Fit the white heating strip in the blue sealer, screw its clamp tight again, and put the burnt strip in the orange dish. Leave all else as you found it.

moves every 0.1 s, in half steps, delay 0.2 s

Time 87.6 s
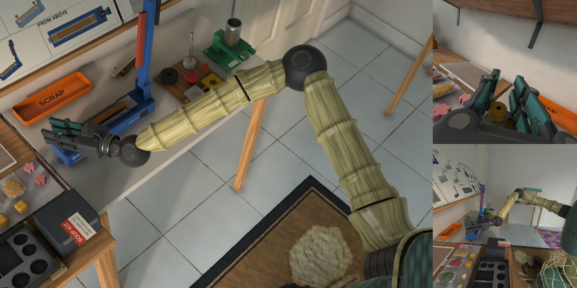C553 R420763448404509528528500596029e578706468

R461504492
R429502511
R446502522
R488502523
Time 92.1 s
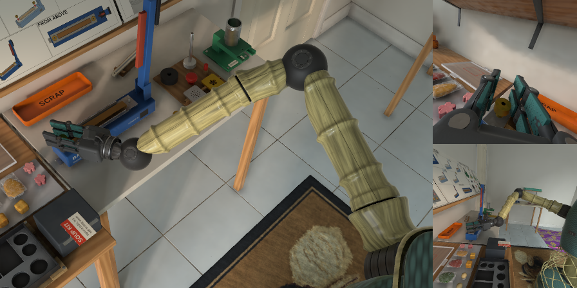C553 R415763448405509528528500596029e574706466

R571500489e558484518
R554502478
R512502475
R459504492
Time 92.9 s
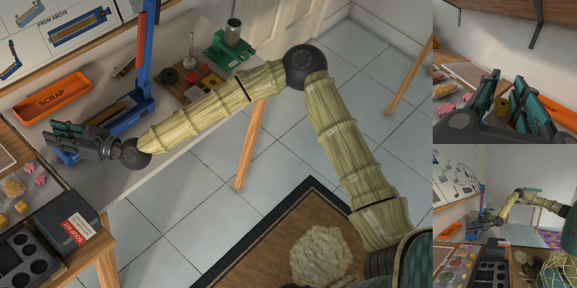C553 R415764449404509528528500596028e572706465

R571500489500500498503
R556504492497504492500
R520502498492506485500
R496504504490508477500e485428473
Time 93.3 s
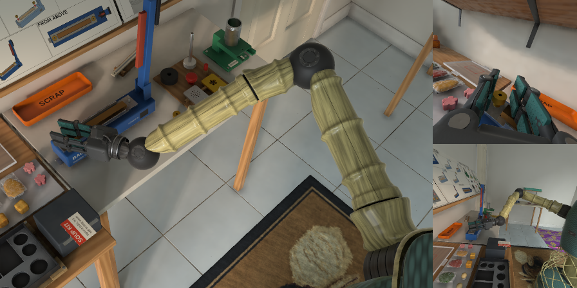C553 R424763448405510528528500596033e579706468

R493502507489510471500
R493500507489512469500
R493502507487514467500
R493504507487514467500
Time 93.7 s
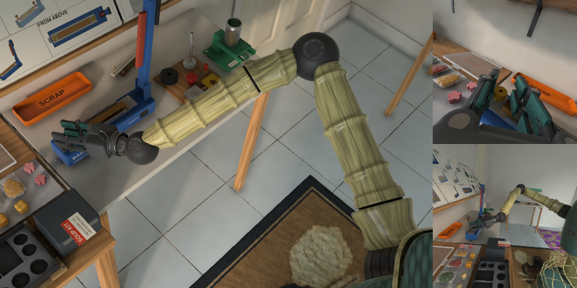C553 R424763448410531532535503594033e575689461

R493502507487514467500
R493504507487514467500
R492504505487514469500
R494504505489512471500
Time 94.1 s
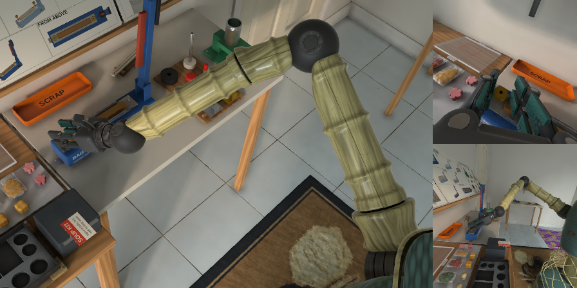C553 R422763448423554535544504590032e566670447

R494502505489512473500e453436412
R494500505489512475500e466468445
R494500503489512473500e478498480
R494500501489510475500
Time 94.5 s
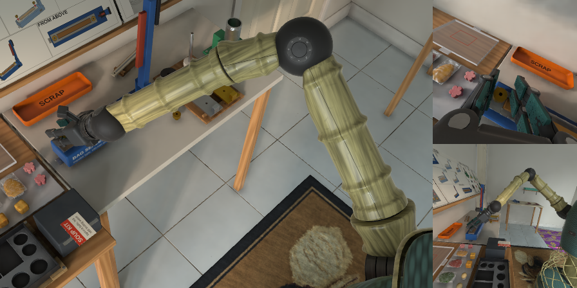C553 R420763449439571535551503586032e556658430

R496502498492508479500
R498502498495504486500
R500500498497502494500
hold
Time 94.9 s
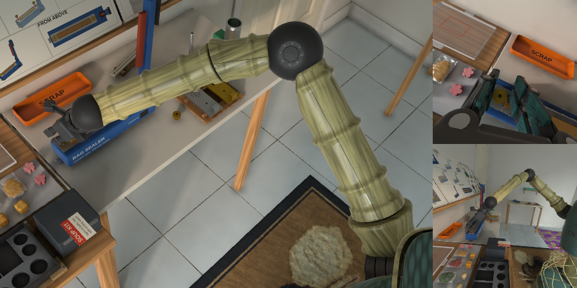C553 R420763449452581533556500583032e554660431

hold
R498502498500500500468
R500502500
R500502500
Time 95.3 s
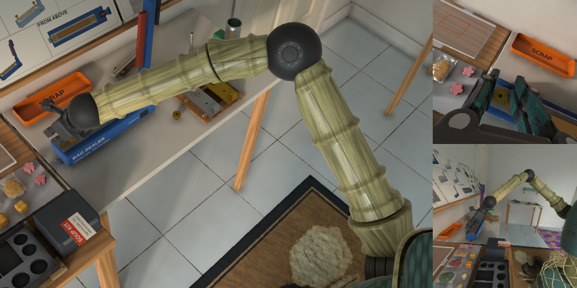C553 R419763449453582533557500582030e553662431

hold
R502502502500492500500
R500500500500476500500
R502500500500466500500
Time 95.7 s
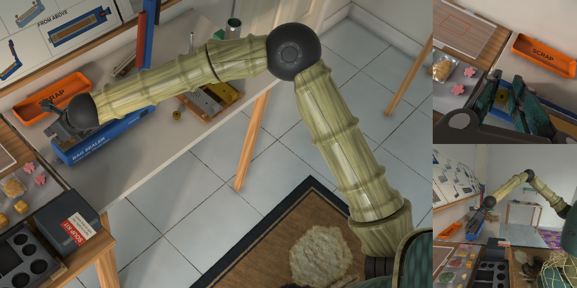C553 R419763448452582531555500584023e554662432

R502498500500458500500
R502496498500456500500
R504494498500456500500
R504492500500464500500
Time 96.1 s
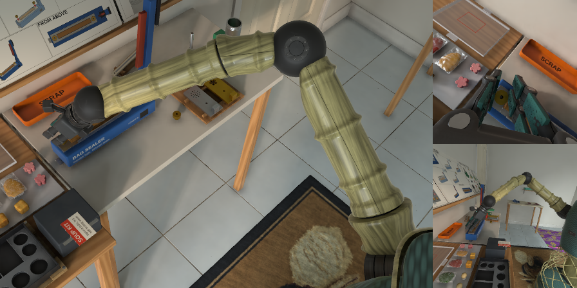C553 R418763448446582520535500594025e558667439

hold
hold
R504498502502498500500
hold
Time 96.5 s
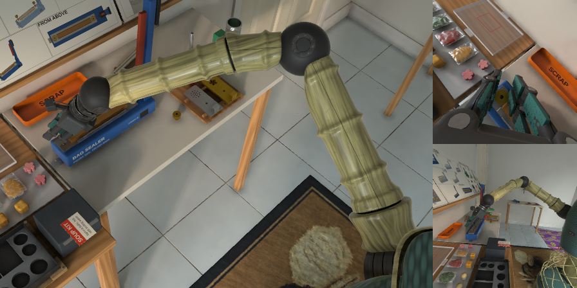C553 R419762447443582509517501599025e564675449

hold
R502498504
R502496502
R502490502
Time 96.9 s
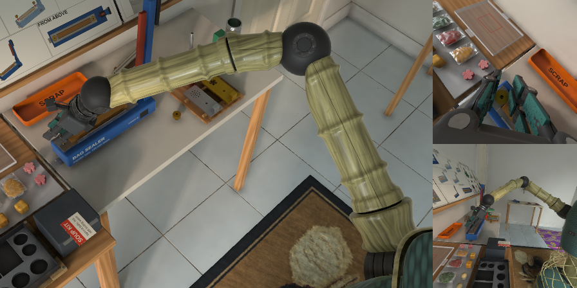C553 R419762447443582509516501599025e564675449

R502484502
R502480502
R502482502
R500486500
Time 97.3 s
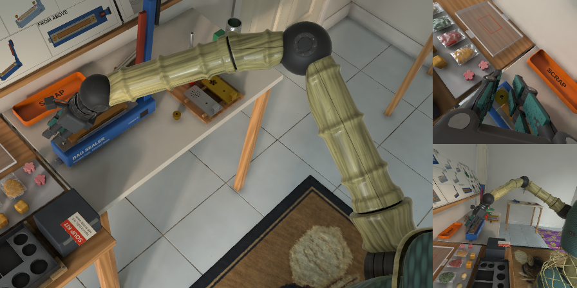C553 R419759448443582509516500599025e565674449

R502494496
R514500480e509480493
R529504465500498500504e517470490
R539508450500496500500
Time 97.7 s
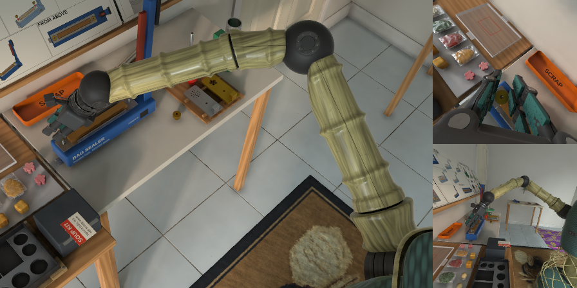C553 R419757447443582509516500599025e566674449

R543516445500494498500
R543524445500490498500
R541532448500488500500
R539536448498486500500
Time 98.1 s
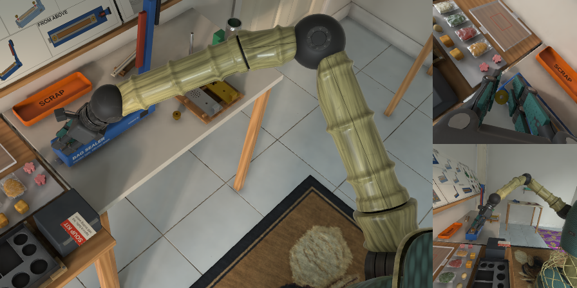C553 R429760435443582507512500599025e571667447

R537542452498486500500
R534554458498488500500
R525560467500490500500
R514556479
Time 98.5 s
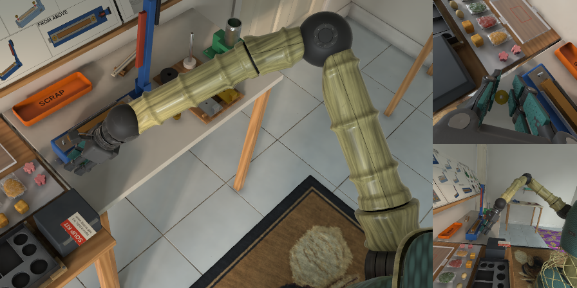C553 R437769425442581501502500600025e573667448

R507548489
R504534498
R502524500500498500510
R500512500500498500509
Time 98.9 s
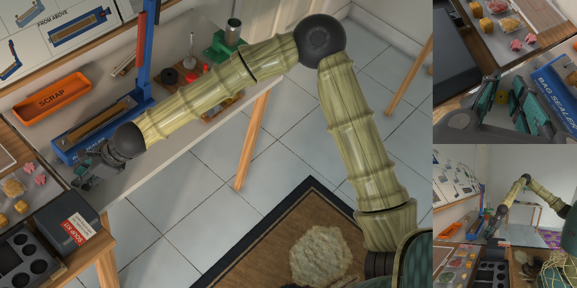C553 R438779423442582500500500600025e570669448

hold
hold
hold
hold
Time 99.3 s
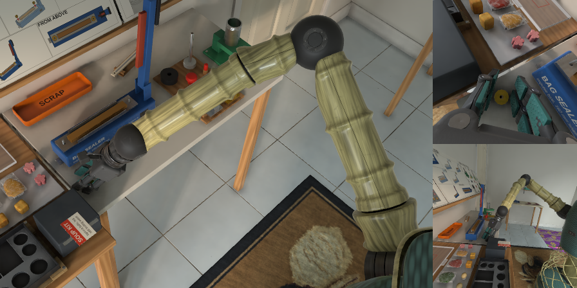C553 R438781423442581499499500600034e570670448

R506480499
R512454499
R514430499
R510424501500498498524
R504428516503492492500
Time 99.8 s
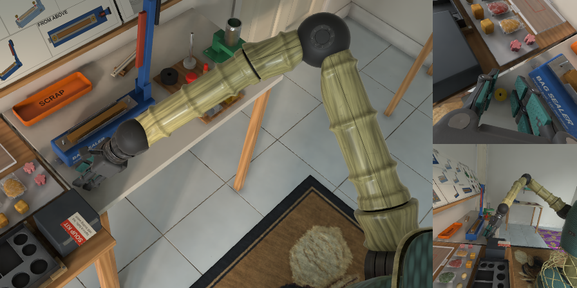C553 R441772423442581499499500600034e575667449

R499436532507482485500
R494464541508476481500
R490490545508472479500
R487504548510472477500
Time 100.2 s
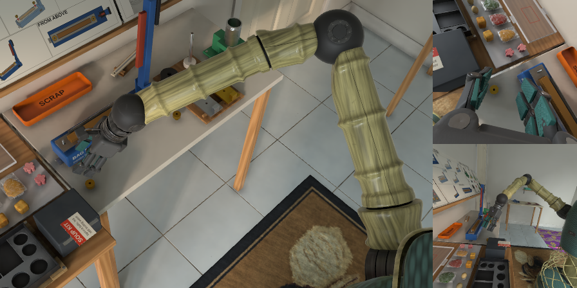C553 R441758428450586497488497599058e580670453

R487504548510472477500
R488502545510470479500
R491504547510470479500
R489504549510472479500
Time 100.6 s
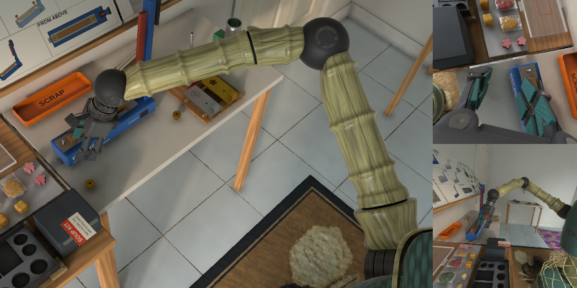C553 R438758439466594493466494594058e574677455

R487502548510472479500
R489502547510472477500
R491502547512472477500
R488504545512472479500
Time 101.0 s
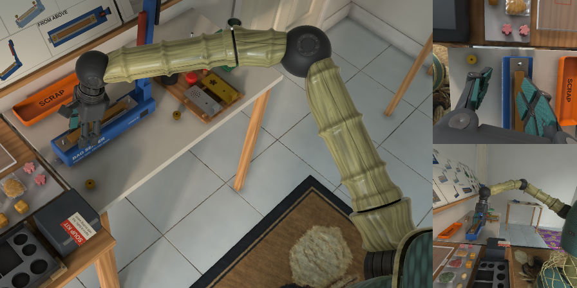C553 R436759448481598494448495585058e567681454

R488506541510474481500
R491516533509480485500
R496524522505488489500
R499520510503494494500
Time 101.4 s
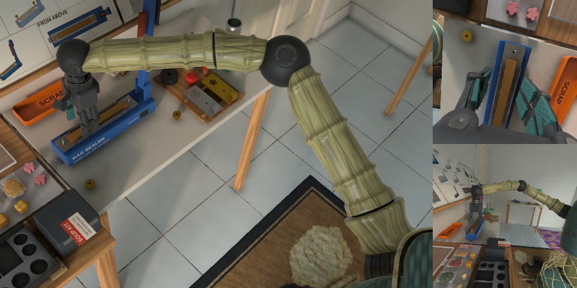C553 R434760458498600499430499572058e554686448

hold
hold
hold
R504516502
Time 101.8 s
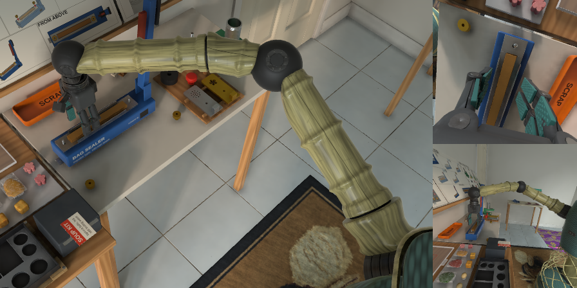C553 R434763460501600500428501570058e552688447

R506532503500498502500
R506536501
R502530502
R500518498
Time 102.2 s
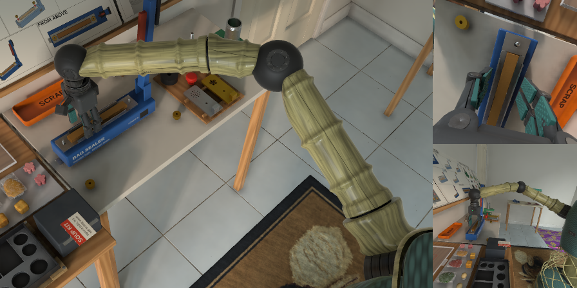C553 R435767460500600500428500569058e552689448

hold
hold
R500500500500500500480
hold
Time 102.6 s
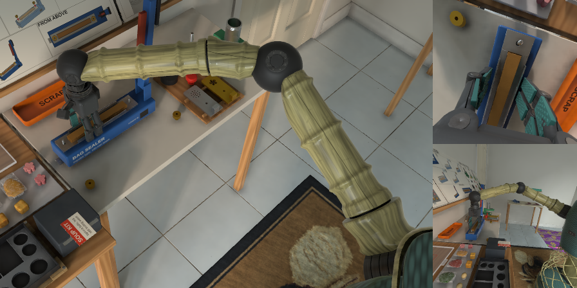C553 R435770460500600500428500569058e553690449

hold
hold
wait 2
R502488498500500500490
R502476498
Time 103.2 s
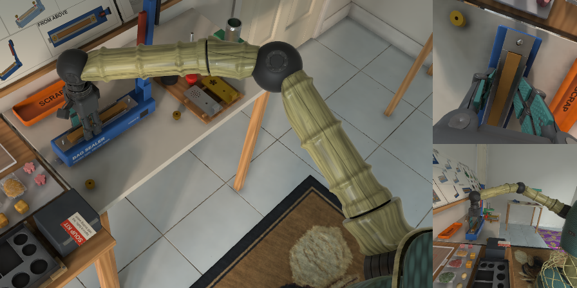C553 R435770460500600500428500569046e553690449

R500470498
R500472498
R500480500
R504490498
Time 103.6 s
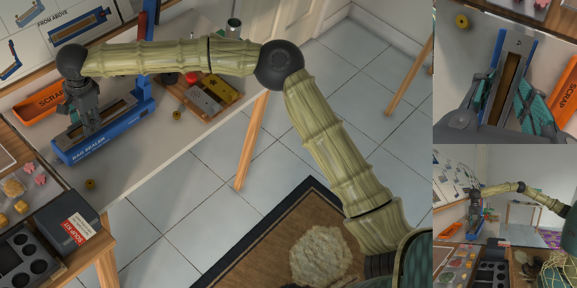C553 R435764460500600500428500569046e553688449

R519502488
R540510476e535474513
R561514464
R576516454
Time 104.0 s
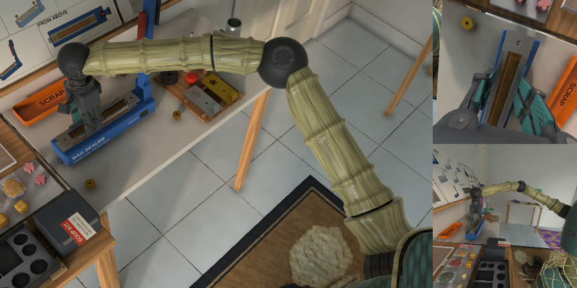C553 R438764459500600500428500569046e555687449

R579520450
R581522450
R581524450
R578528452500502498500
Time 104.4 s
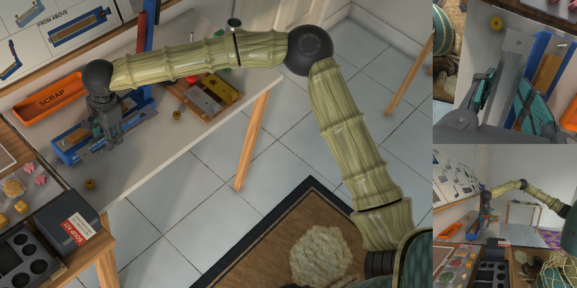C553 R456768448499600500428499569046e572680456

R562546462
R544562474
R523562486498500498500
R508546495
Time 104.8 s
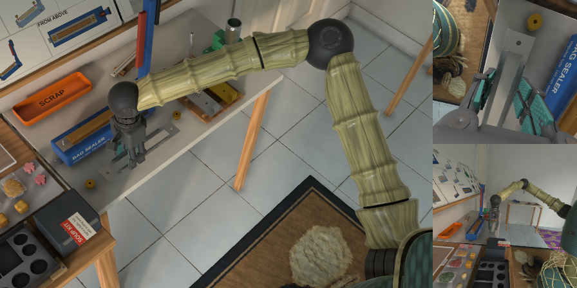C553 R468775440499600501429499570046e580679459

R502530500
R500524498500500500512
R500514498
hold
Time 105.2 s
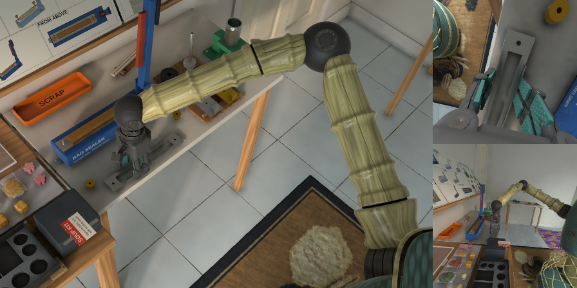C553 R470784439500600500429500570046e580683460

R500500500
hold
hold
R500478500
R496452502500500500472
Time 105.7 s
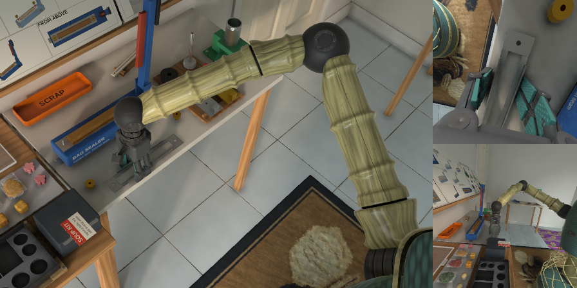C553 R470785439500600500429500570058e579684460

R475436513
R450438527
R432450539
R422460546502500500500
